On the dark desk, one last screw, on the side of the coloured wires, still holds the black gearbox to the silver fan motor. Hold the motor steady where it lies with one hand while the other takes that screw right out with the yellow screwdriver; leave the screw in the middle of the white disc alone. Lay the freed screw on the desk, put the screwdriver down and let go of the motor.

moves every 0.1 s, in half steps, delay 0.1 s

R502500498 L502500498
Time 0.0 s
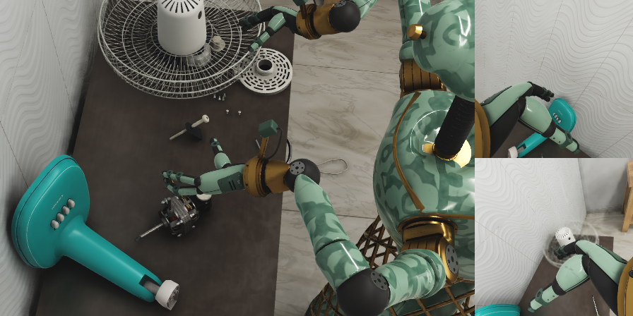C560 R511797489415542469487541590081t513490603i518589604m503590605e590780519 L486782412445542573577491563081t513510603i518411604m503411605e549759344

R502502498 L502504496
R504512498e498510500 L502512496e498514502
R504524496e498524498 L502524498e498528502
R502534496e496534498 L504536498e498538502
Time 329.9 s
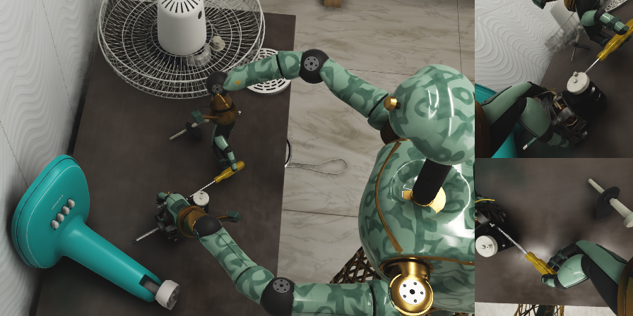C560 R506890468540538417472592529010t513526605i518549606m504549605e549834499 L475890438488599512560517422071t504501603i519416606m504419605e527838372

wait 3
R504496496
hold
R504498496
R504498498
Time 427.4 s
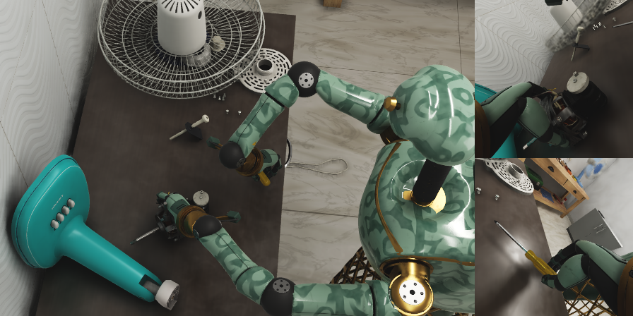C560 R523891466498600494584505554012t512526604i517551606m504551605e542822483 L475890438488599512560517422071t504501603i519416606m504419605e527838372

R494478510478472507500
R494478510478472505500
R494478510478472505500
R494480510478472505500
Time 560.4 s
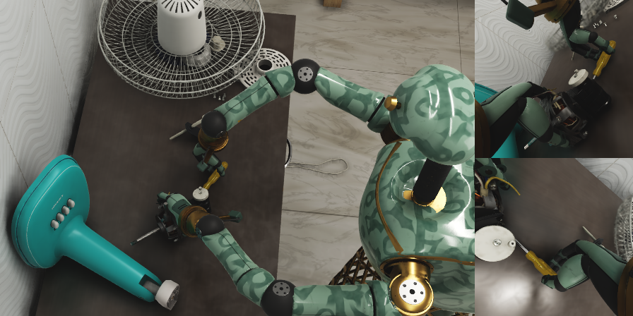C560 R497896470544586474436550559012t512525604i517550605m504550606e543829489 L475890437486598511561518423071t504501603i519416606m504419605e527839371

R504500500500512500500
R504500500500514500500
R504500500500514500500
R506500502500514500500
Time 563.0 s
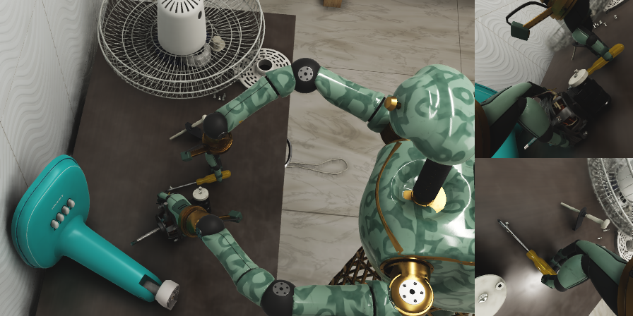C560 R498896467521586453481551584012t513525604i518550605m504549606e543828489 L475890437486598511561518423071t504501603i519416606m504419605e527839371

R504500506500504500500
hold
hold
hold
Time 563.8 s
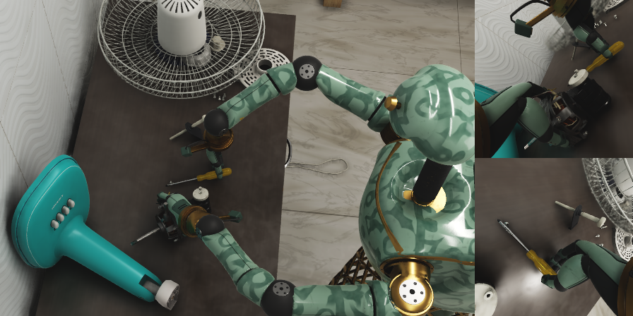C560 R498896469518586452486551585012t513525604i518550605m504549606e544828490 L475890437486598511561518423071t504501603i519416606m504419605e527839371

R502496496
R502492496
R506486496
R510480498
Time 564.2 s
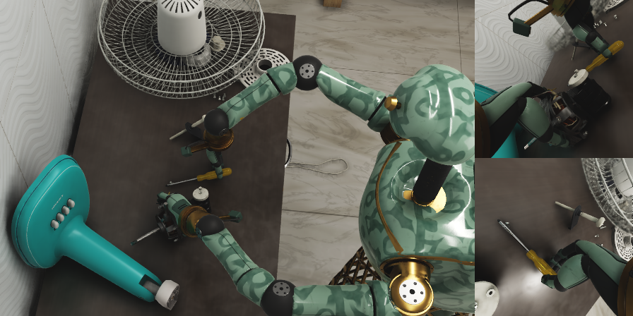C560 R498895469518586452485551585012t513525604i518550605m504549606e544828490 L475890437486598511561518423071t504501603i519416606m504419605e527839371

R514478500504506500500
R518480501506514498500
R520486499510522496500
R522492495512528496500
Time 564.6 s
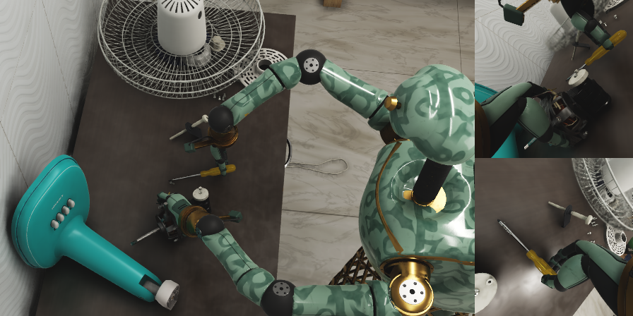C560 R501891469516587453490549587012t513525604i518550605m504549606e545824492 L475890437486598511561518423071t504501603i519416606m504419605e527839371

R522494495514530496500
R522496495514532496500
R522496495514532496500
R522496493514532496500
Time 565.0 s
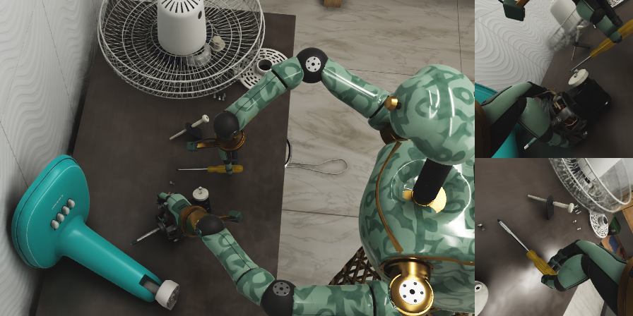C560 R505889469508591459512540591012t513525604i518550605m504549606e545821490 L475890437486598511561518423071t504501603i519416606m504419605e527839371

R522496495514532496500
R522496495514532494500
R524496493512532494500
R524498493512532496500
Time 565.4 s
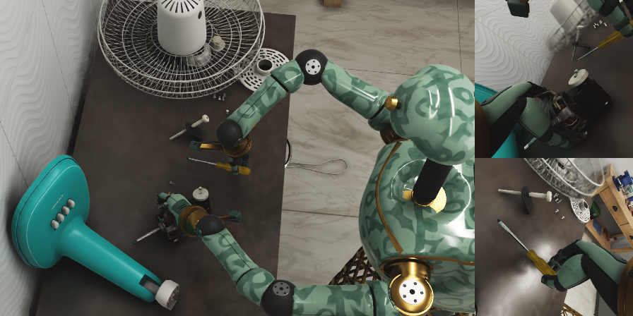C560 R510889468502595468535529589012t513525604i518550605m504549606e545820487 L475890437486598511561518423071t504501603i519416606m504419605e527839371

R524502495514530496500
R524504495514530496500
R524504493514532496500
R524506495514532496500
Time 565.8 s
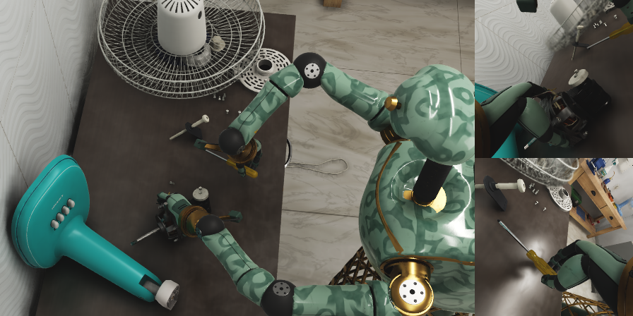C560 R515889467498598478556519581012t513525604i518550605m504549606e544819485 L475890437486598511561518423071t504501603i519416606m504419605e527839371

R524506495514532494500
R524506493514532494500
R524506493512532496500
R524506495512532496500
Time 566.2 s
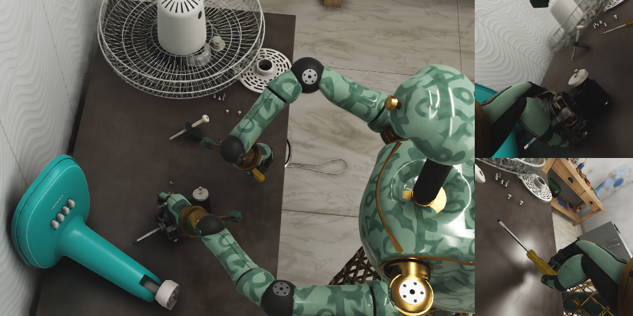C560 R520890466497599490575509566012t513525604i518550605m504549606e542820482 L475890437486598511561518423071t504501603i519416606m504419605e527839371

R524506495514530496500
R522508495512528496500
R516516497508520496500
R508524498504510498500
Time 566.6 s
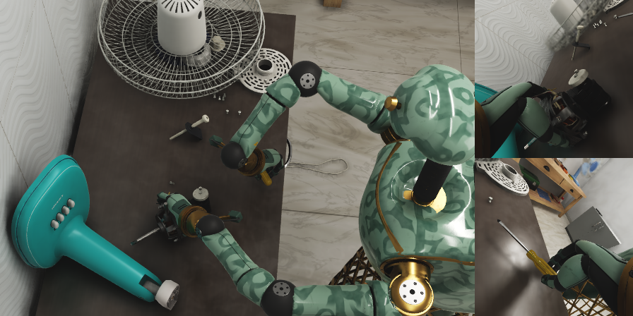C560 R525892466498600500588502547012t513525604i518550605m504549606e542820481 L475890437486598511561518423071t504501603i519416606m504419605e527839371

R504524498
R502520498
hold
hold
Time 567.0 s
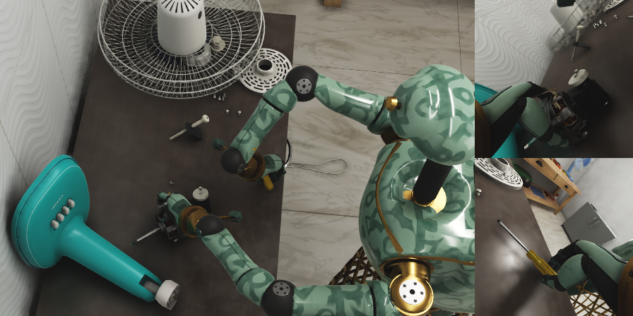C560 R526897466499600502590500543012t513525604i518550605m504549606e540824480 L475890437486598511561518423071t504501603i519416606m504419605e527839371

hold
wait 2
R500504500
R500508500
R502508498
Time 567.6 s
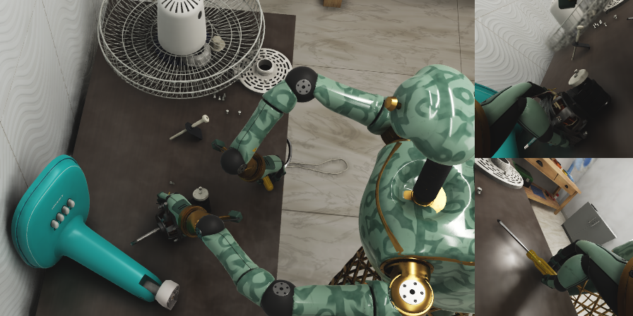C560 R526897466499600502590500543012t513525604i518550605m504549606e540824480 L475890437486598511561518423071t504501603i519416606m504419605e527839371

R502506498
hold
Rt501510497i499495498m500496498
Rt500503499i500498499m500499499
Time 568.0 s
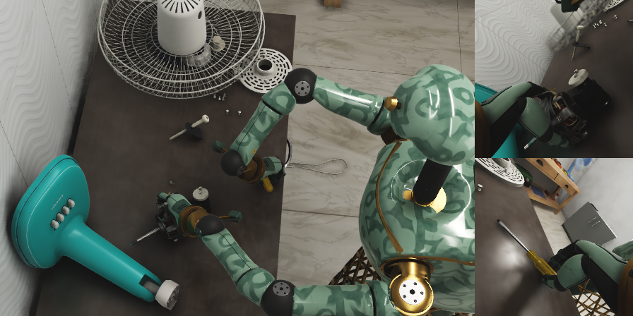C560 R526898466499600502590500543012t513525604i518550605m504549606e540825480 L475890437486598511561518423071t504501603i519416606m504419605e527839371

Rt500499500i500501500m500501500
Rt500498500i500502500m500502500
Rt500497500i500503500m500504500
Rt500496500i500504500m500505500
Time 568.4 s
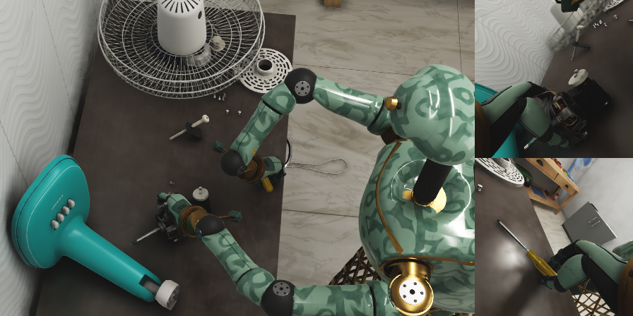C560 R526898466499600502590500543015t513523604i518551605m503551605e540825480 L475890437486598511561518423071t504501603i519416606m504419605e527839371

Rt500498500i500505500m500505500
hold
Rt500498500i500505500m500505500
Rt500496500i500506500m500507500
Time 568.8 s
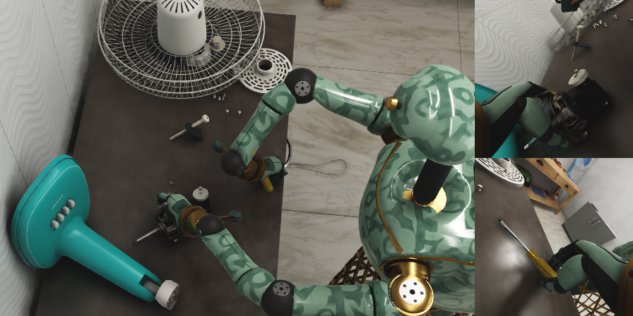C560 R526898466499600502590500543023t513521604i518556605m503556605e540825480 L475890437486598511561518423071t504501603i519416606m504419605e527839371

Rm500505500
Rm500503500
hold
hold
hold
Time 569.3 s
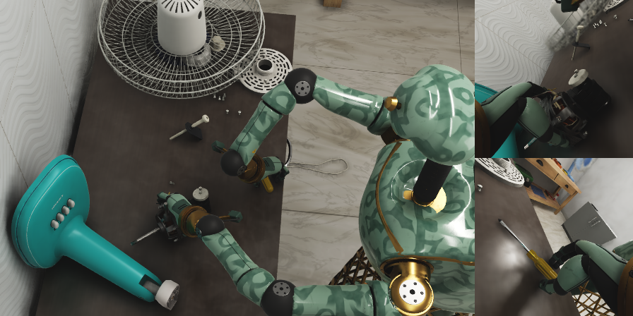C560 R526898466499600502590500543033t512517604i518562605m503562605e540825480 L475890437486598511561518423071t504501603i519416606m504419605e527839371

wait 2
R502488500
R502472500
R502456498
R502446498
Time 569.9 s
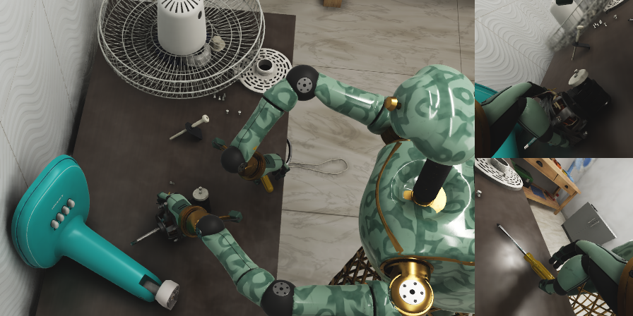C560 R526894466499600502590500543033t512517604i518562605m503562605e541823480 L475890437486598511561518423071t504501603i519416606m504419605e527839371

R500456500
R500476500
R502490498
hold
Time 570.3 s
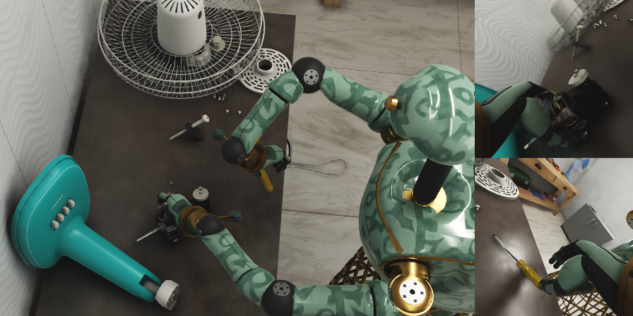C560 R526886466499600502590500543033t512517604i518562605m503562605e543818481 L475890437486598511561518423071t504501603i519416606m504419605e527839371

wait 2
Rt500499500i500501500m500499500
Rt500493501i499508501m500492496
Rt500484501i497517501m501481483
Rt500477499i496522499m501476467
Rt500479498i496518497m501484463
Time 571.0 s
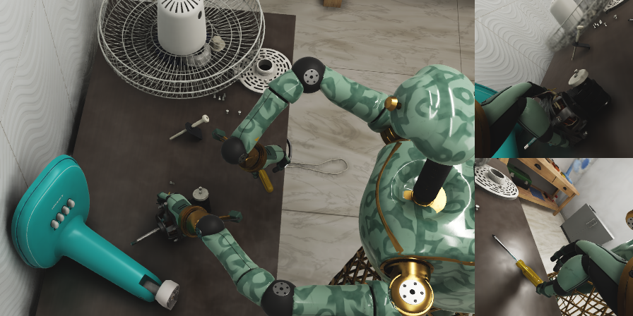C560 R526886466499600502590500543042t512506606i516575607m504548594e543817481 L475890437486598511561518423071t504501603i519416606m504419605e527839371

Rm500494476
Rm501499490
Rm501500497
hold
Rm500500499
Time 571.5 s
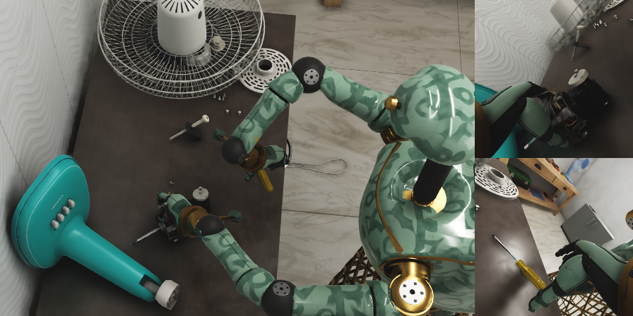C560 R526886466499600502590500543061t512489603i513589604m505537563e543817481 L475890437486598511561518423071t504501603i519416606m504419605e527839371

hold
R500500500502502500500t501508501i500493501
R496498502500510502500t501513498i500484493
R492498504498518502500t500515491i500483488
R488496506498526502500t499512487i500488487
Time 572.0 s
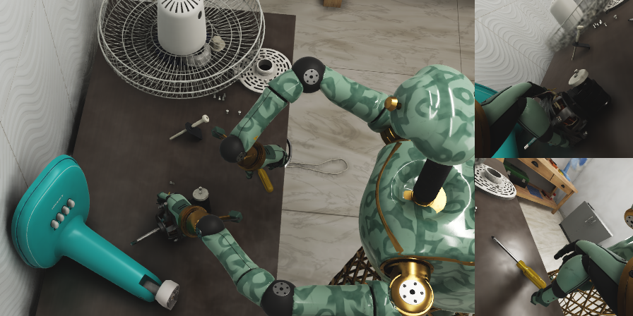C560 R525886466498600502592501538044t513500603i513575601m505537563e543818481 L475890437486598511561518423071t504501603i519416606m504419605e527839371

R486494506498534502500t500510489i501491493
R484494505498536504500t501510494i501490498
R482496505498536504500t501510497i501488500
R484496505498536504500t501512499i500495500
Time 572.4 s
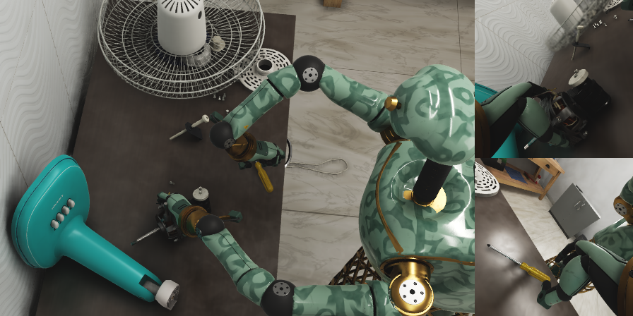C560 R521885467497600500599503514023t513513591i514562591m505537563e543819483 L475890437486598511561518423071t504501603i519416606m504419605e527839371

R484494505498536504500i501495500
R484494507498536504500t499498500i500499499
R484494507498536502500t499493500i500499500
R484494505498536502500t501500500i500498500
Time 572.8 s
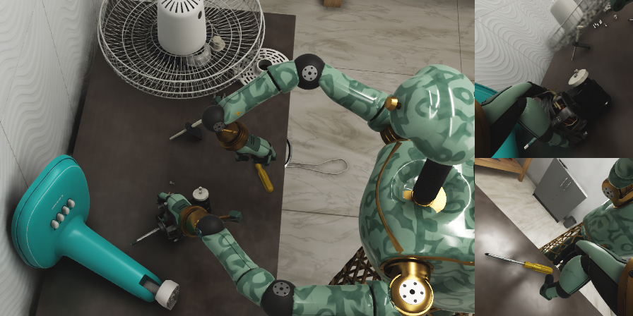C560 R517883469494600500599506486014t513520591i514556591m505537563e543820485 L475890437486598511561518423071t504501603i519416606m504419605e527839371

R484496505500536504500t501503500
R484496505500536504500
R484494505498534504500t500504500
R484494505498534504500t500500499i500499500
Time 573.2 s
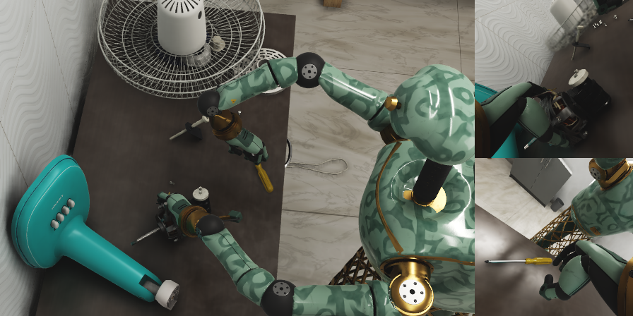C560 R513882471492600501591507459012t514521591i515555591m505537563e544822487 L475890437486598511561518423071t504501603i519416606m504419605e527839371

R484496505498536504500t500502499i501496499m500500499e503516516
R484496505498536504500t500501500i500500501m500500499e505520520
R484494505498536504500t500502499i500498499e505514516
R484494503498536504500t500501500i499502500m500500501e506512514
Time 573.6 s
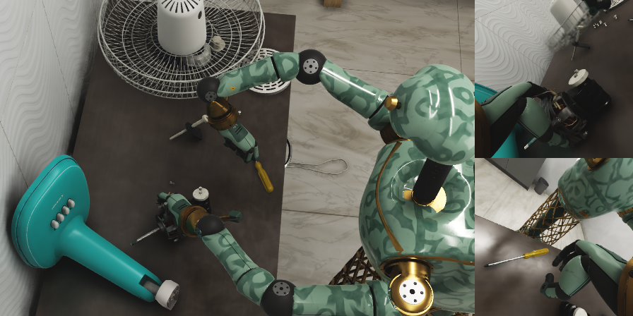C560 R509881472490599501576509436009t514523590i515553592m505537562e545824491 L475890437486598511561518423071t504501603i519416606m504419605e527839371

R484494503498536504500i500501500e506512514
R484494505498536504500t500500501e506508514
R486494506498536504500e505508516
R486496504498536504500e506506514
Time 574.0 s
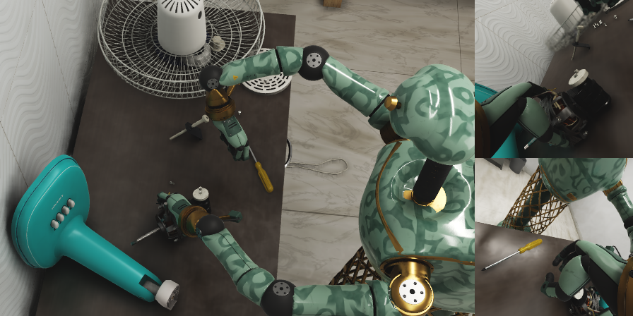C560 R505879474488599503556509417009t514524590i515554591m505536563e547826495 L475890437486598511561518423071t504501603i519416606m504419605e527839371

R484496503498536504500e506506512
R482496503498536504500e506504510
R478500499498534504500e504502504
R474504495498534504500
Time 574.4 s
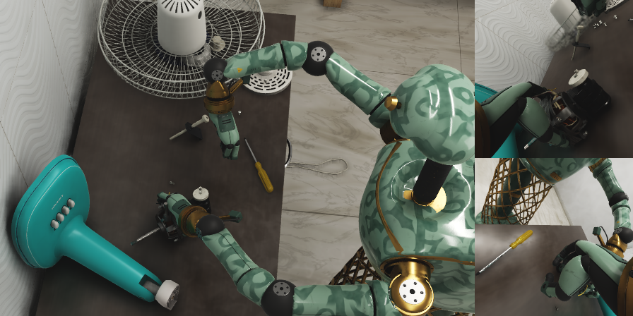C560 R501879475486599505530509405009t514524591i515554591m505536563e549827498 L475890437486598511561518423071t503501603i519416606m504419605e527839371

R470508491498536504500
R468512489498536504500e494516498
R466512489498536504500
R466512489498536504500
